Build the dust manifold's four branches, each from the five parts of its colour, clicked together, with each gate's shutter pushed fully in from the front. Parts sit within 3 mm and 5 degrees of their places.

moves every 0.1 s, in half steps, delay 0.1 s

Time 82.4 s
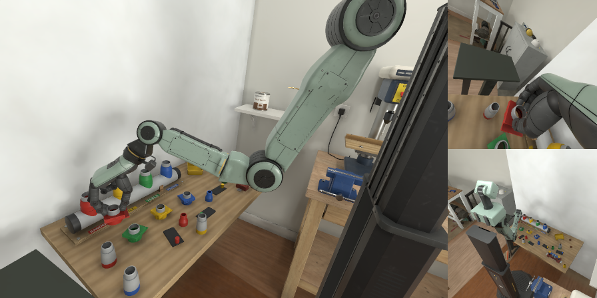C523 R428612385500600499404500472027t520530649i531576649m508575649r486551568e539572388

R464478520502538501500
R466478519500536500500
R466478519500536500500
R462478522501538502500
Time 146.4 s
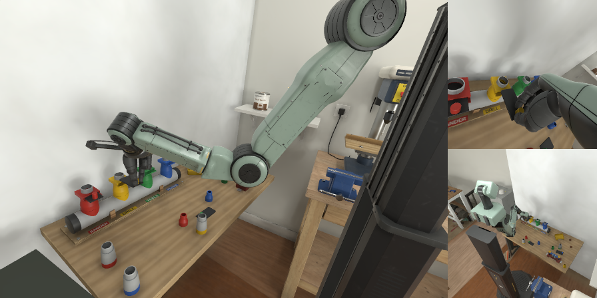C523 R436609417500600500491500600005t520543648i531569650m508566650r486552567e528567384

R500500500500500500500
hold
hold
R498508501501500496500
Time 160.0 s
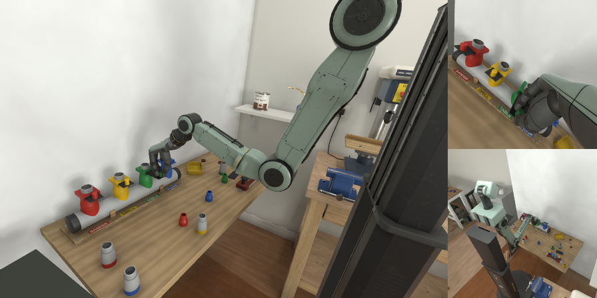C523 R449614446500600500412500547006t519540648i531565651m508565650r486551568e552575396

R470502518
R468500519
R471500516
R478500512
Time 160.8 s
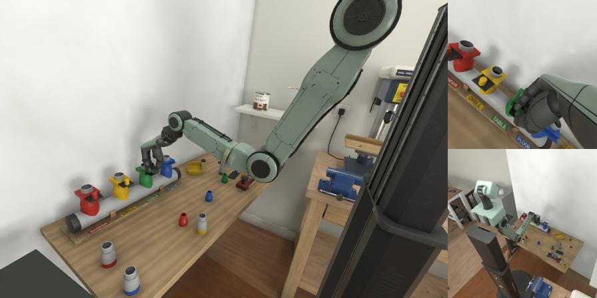C523 R441614450500600500412500547006t520539649i531564650m508563649r486551568e544572400

Rt503514496i498493497m500499500
Rt502510497i499495498m499500500
Rt500503499i500498500m500501500
Rt500499500i500500501
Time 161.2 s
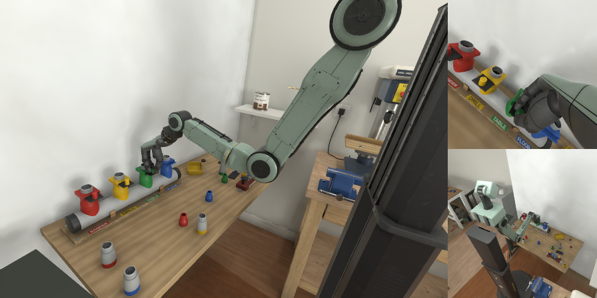C523 R441614450500600500412500547006t520539649i531565650m508563649r486551568e544572400

Rt500499500i499500500
Rt500499500i500501499m500502500
Ri500502500m500503501
Rt500498500i500504500m500506501
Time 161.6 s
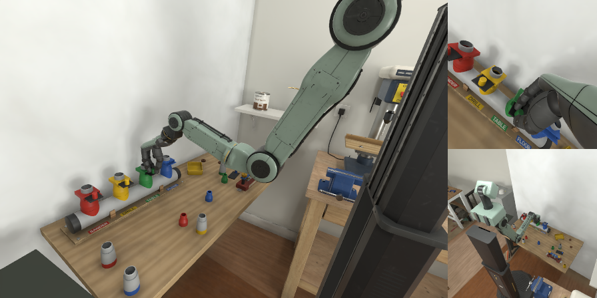C523 R441614450500600500412500547009t520536649i531566650m508562648r486551568e544572400

Rt500496500i500505500m501509501
Ri500505500m501510502
Rt500499500i500502500m501511503
Rt500502500m501511504
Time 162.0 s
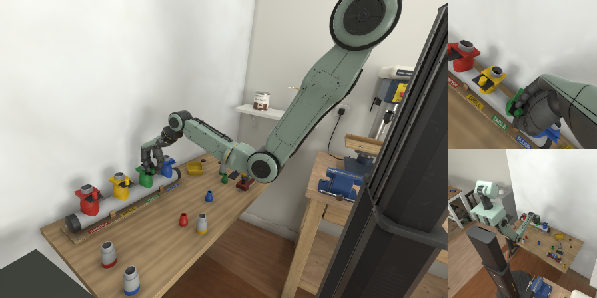C523 R441614450500600500412500547016t520533649i531571650m508566647r486551568e544572400

R498498501t500503500i500499500m501510503
R500494500t500503500
R499472498t500503500i500499500m500507502
R503450497500502500500
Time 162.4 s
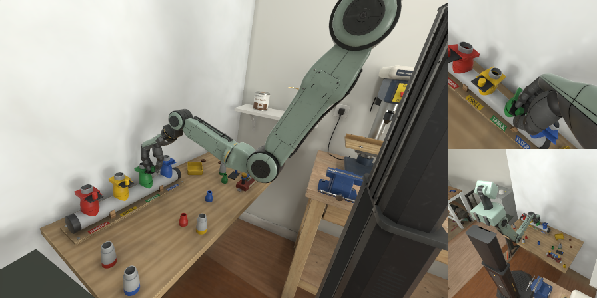C523 R441611450500600500412500547017t520536649i531570650m509575650r486551568e543572400

R528438482500504500500i500501500m500498500r500499502
R556442462499506498500i500504500m500498499r500498506
R577464447499508498500r500499506
R586490442500510500500t499501500r500499507
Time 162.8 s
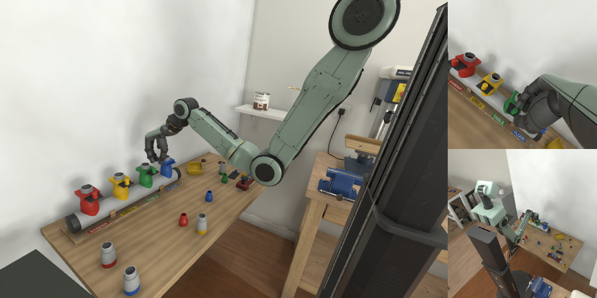C523 R451599443500600501414499551017t520538649i531573650m509573650r486550573e550575395

R579514448499508498500r500499506
R565528458498506499500r500499505
R540536473498504499500
R517536487499502498500
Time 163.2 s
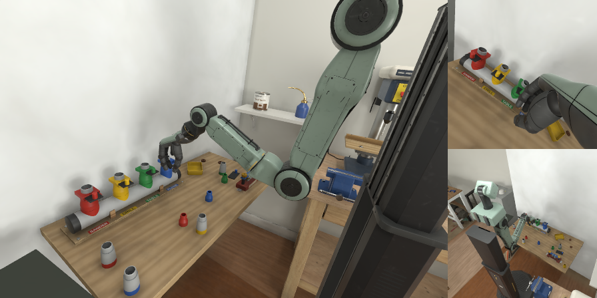C523 R465604434499600500417499555016t519538649i531574650m509573649r486549579e566578387

R505522497
hold
hold
hold
R491496504504500507500t500504500i500495500m500497501
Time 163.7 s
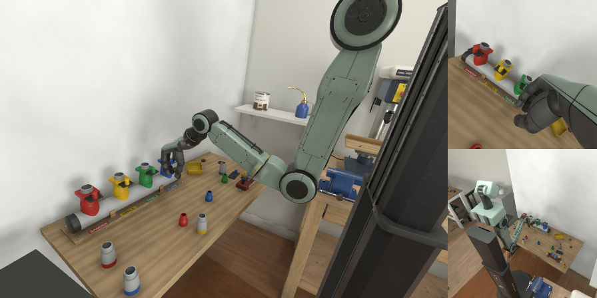C523 R466607434500600500417500555016t519538649i531574650m509573649r486549579e567578387

R482492511510500514500t500506500i500494500m500496501
R475498517514500521500i500493500m500495500
R473506522517498526500t500505500i500493500m500494500
R473514522518498528500t500505500i500493500m500494500
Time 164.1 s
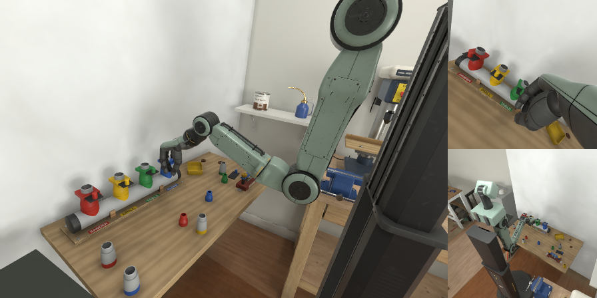C523 R461606437488599508417485555005t519544649i531567651m509569650r486549579e571578385

R474518519518498530500t500505500m500494500
R477526516518498530500t500505498i499495498m499497498
R479530516518498530500t502519493i497491496m499491495r500500498
R485534512518498528500t504534484i495484492m498484491r500500496
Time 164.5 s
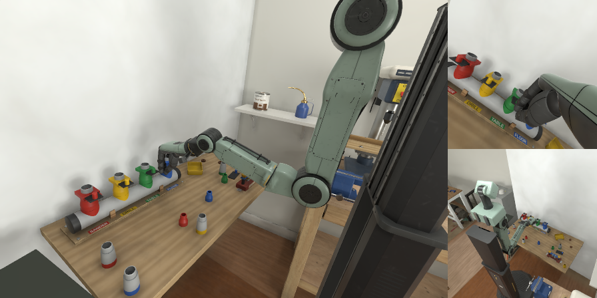C523 R454610442467592521422461549000t519549648i531561650m508563649r486549579e577578382

R490534509515498525500t504527488i496487494m499487494
R495532505511498518500t503518492i499491496m498492496r500500497
R499524502507500513500t502510496i501495498m497496498r500500497
R500512500t501502499i501499500m498500500r500500497
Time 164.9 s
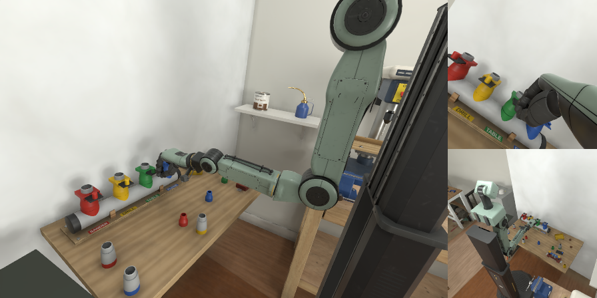C523 R451617444453583529429444544000t519552647i531561650m508561649r486549575e580578381

Rt501499500i500501500m500501501r500501497
Rr500501497
Rr500501498
R499502502i500499500r500501500
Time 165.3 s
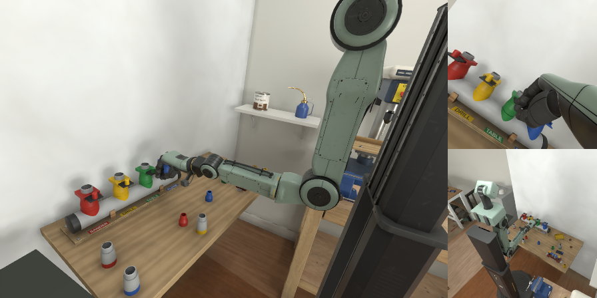C523 R451618444451582530430443543000t520550648i531562650m507562650r486550571e580578381

R488506509r500500502
R479510514m500499500
R476506512
R484502508
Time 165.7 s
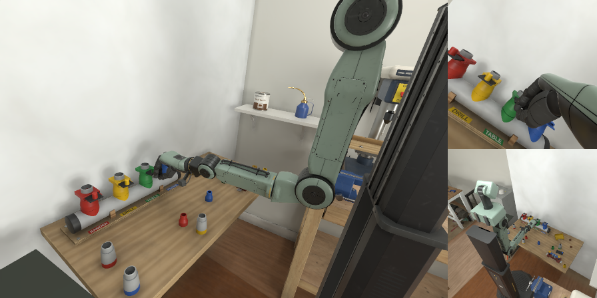C523 R448619446452582530430443543000t520550648i532562650m507562650r486550572e576578382

R491498506i499499499m500499499
R497500503t501502499
Ri499499500
R496500501502498499500
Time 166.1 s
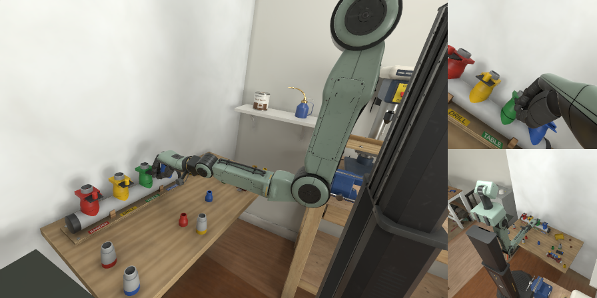C523 R447619447451582530430443543000t520550647i531562650m507561649r486550573e575578383

Ri500498500
R498502501500500500500
hold
hold
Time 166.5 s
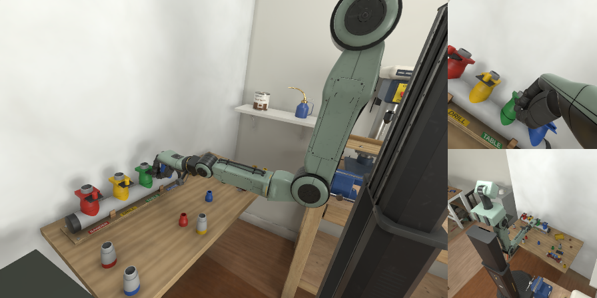C523 R446619447451582530430442543000t520550648i531561650m507560649r486550573e574578383

R507502496i499499499m501500500
R516500490
R525490485
R530474482m500499500
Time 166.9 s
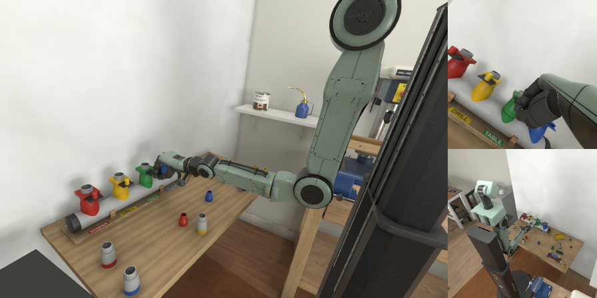C523 R450618445451582530430443543000t520550647i531562650m508561649r486550573e578578381

R536456478
R534448479
R521466486
R507490496
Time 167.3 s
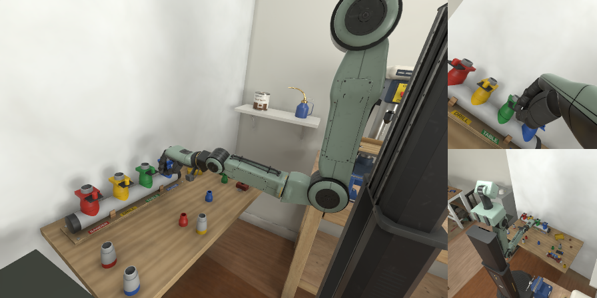C523 R456609441451582530430443543000t520550647i531562650m508561649r486550573e586578378

hold
hold
hold
hold
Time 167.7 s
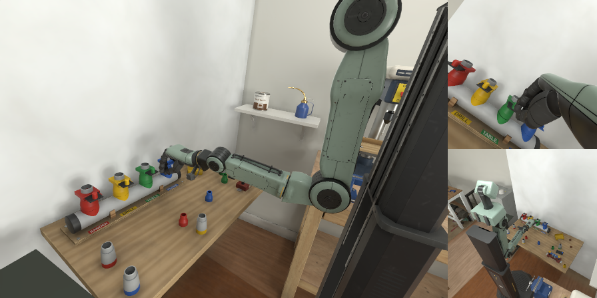C523 R456609441451582530430443543000t520550647i531562650m508561649r486550573e586578378

R515492519498498499500t500501500i500499500m500501500r500500501
R531488539497498495500t500494501i500507501m500508501r500499503
R542492549496498493500t500486501i501515501m500515500r500499506
R544496550496496493500t500484501i500518501m500516500r500499506
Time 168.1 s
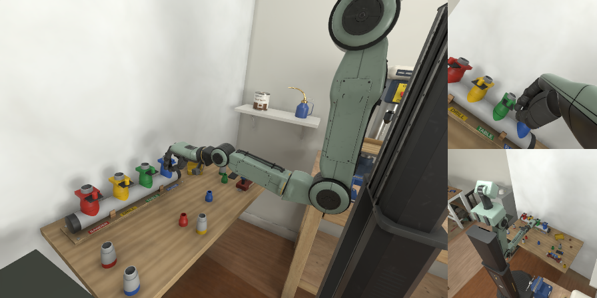C523 R462608448454584527428446543006t520544648i531569651m508569650r486549576e585578376

R547498554496496493500i500511499
R553500560496496491500
R560502569495494489500
R564504576494494487500
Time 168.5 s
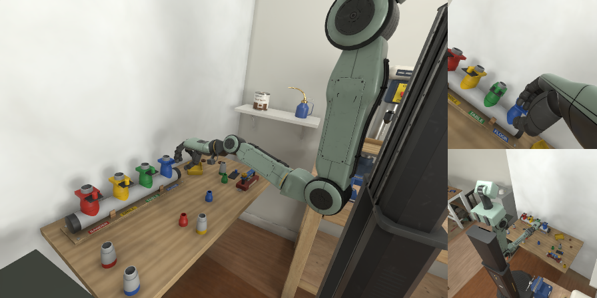C523 R474608461458588522423452542027t520533649i531579650m508579650r486548580e581578376

R567508580494494485500
R569510581494494485500
R569512581493492483500
R569514581493492483500
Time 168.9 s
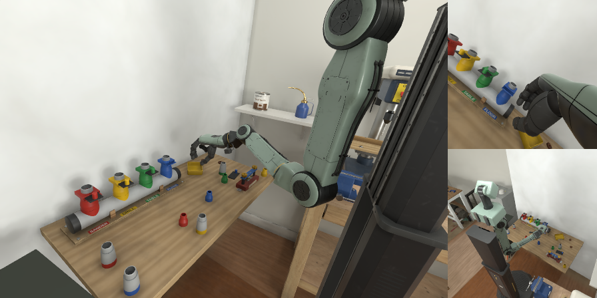C523 R490610478466593516416463539027t520533649i531579650m508579650r486548580e574578385

R569514581493494483500
R569518581493494483500
R567520582493494483500
R567522580493494483500
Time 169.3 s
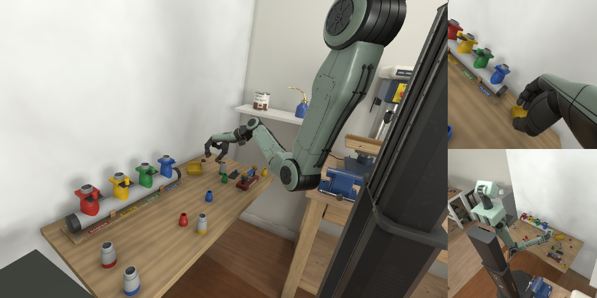C523 R506614496476597509410474536028t520533649i531580650m508579650r486548580e570577402

R566522578495492483500
R566526578495492483500
R566528578495494483500
R566534576496494485500
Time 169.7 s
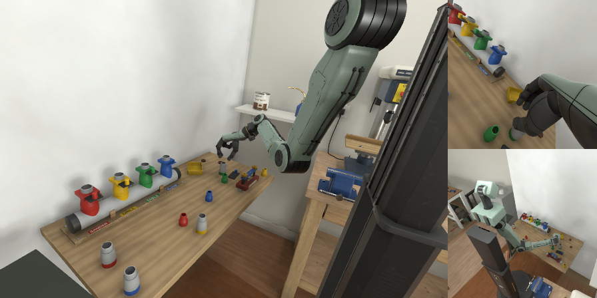C523 R521620513488599504406487531028t520533649i531580650m508579650r486548580e570571421

R563538574496494485500
R557542566498496486500
R547544554499496488500
R532544535500496492500
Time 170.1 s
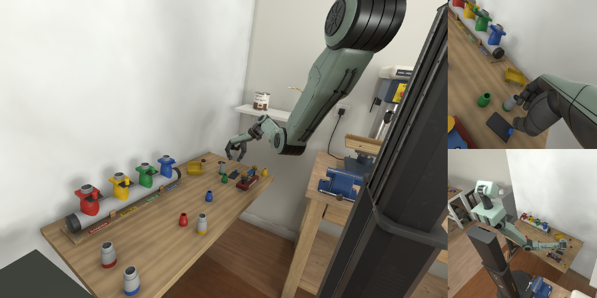C523 R534630527497600500404497527028t520533649i531580650m508579650r486548580e572562438

R518536520500498494500
R506524507
R501508502
hold
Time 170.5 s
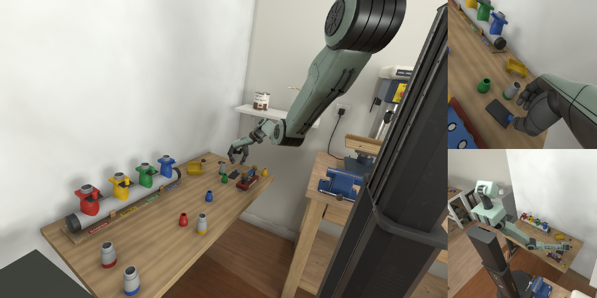C523 R537635530500600500403500526028t520533649i531580650m508579650r486548580e572559443

hold
R500526500
R499550498
R499550498
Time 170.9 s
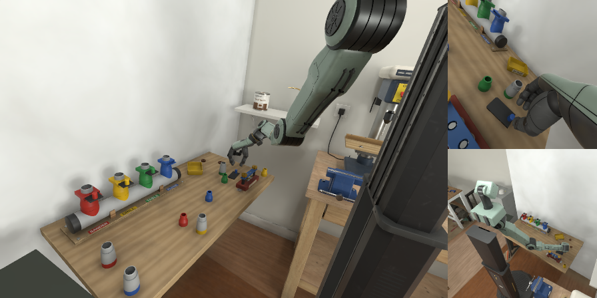C523 R537641529500600500404500526028t520533649i531580650m508579650r486548580e572558445

R498540501
R500530500
R500518500
R500508500
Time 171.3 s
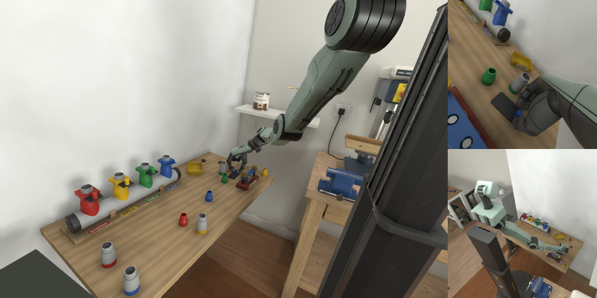C523 R537648529500600500403500526028t520533649i531580650m508579650r486548580e572555449

hold
hold
R500502500t499502500i500499500m500499500
R500506500t499506500i500496500m500495500
R500504500
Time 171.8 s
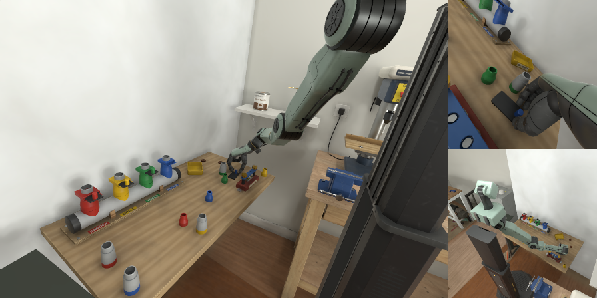C523 R537649529500600500404500526026t519534649i531579650m508579650r486548580e572554449

Rt500505500i500496500m500495500
Rt500505500i500496500m500495500
Ri500496500m500495500
Rt500505500i500496500m500495500
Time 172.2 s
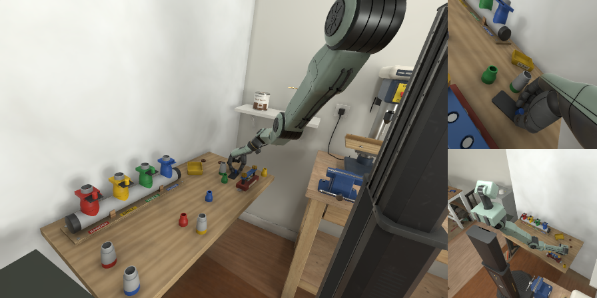C523 R537649530500600500404500526013t519541649i531573650m508572650r486548580e572554449

Rt500505500i500496500m500495500
Rt500500499i500496500m499500500
Rt500503499i499499500m500499499
Rt501508498i499498499m500497498r500500499
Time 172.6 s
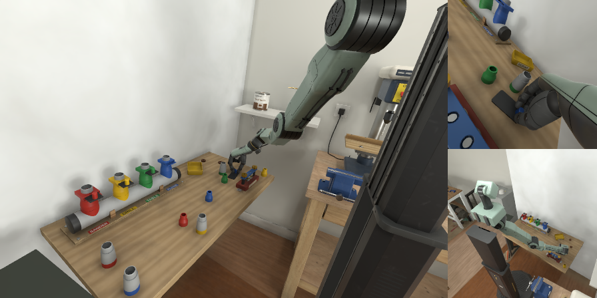C523 R537649530500600500404500526009t519542649i531570650m508569650r486548580e572554449

R500496500t501510497m500496498r500500496
R500478500500502500500i499497499
R499458498500506500500i499496499m500496499r500500496
R496450491500512500500m500495499r500500497
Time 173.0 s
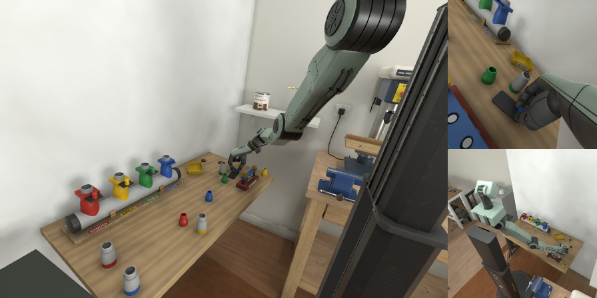C523 R537646530500600500404500528007t520544648i531571650m508569650r486548576e572557445

R494452485500516500500t501509498i499494498m500495498r500500497
R493454481500518500500t501511497m499495498r500501497
R491454482500518500500r500501497
R487452474498520501500r500501497
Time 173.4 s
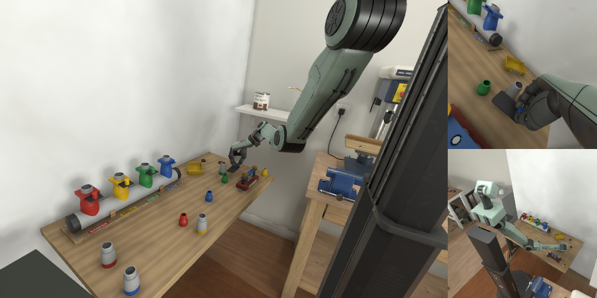C523 R536635526500600501408500539006t520544649i530570650m508568650r486549572e571565433

R483450467498524501500m500495498r500501497
R479450460500528500500
R473448453500532500500
R467448447498534501500r500502499
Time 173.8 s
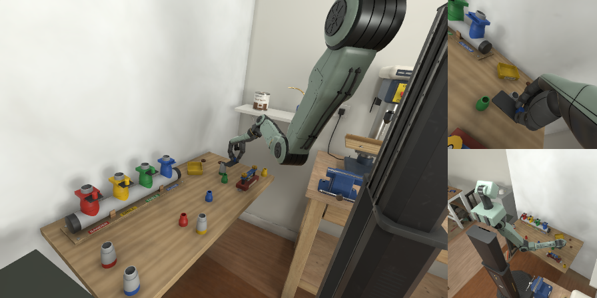C523 R532624519500600501417499556006t519544649i530571650m508568650r486550569e570572419

R463452446498534501500
R461456446500536500500
R458460445500536500500
R457464445498534501500
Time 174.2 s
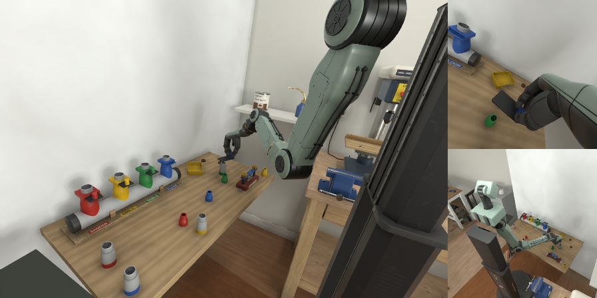C523 R523613507500600501436499577006t520544649i530571650m508568650r486552568e569576404

R455470446498536501500
R453472448500536500500
R451476449500534500500
R449478447498536501500
